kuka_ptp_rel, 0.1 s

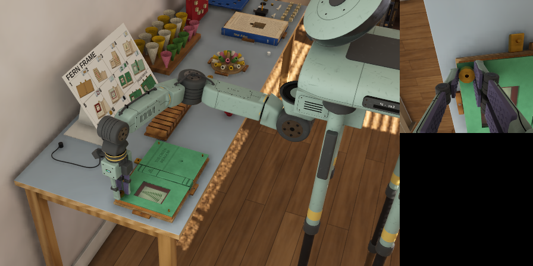R joints 1 97 -84 81 96 -97 -92, 675 377 50, 0 0 -100, -12 -99 0, 23. Torso joints 603. Base. Camera 32 1347 1220, 28 -72 -63, -93 -38 1

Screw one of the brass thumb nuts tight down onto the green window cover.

PTP_REL {A1 -0.02, A2 0.21, A3 -0.16, A4 -0.07, A5 0.20, A6 0.11, A7 12.76}
GRIP(18.8)
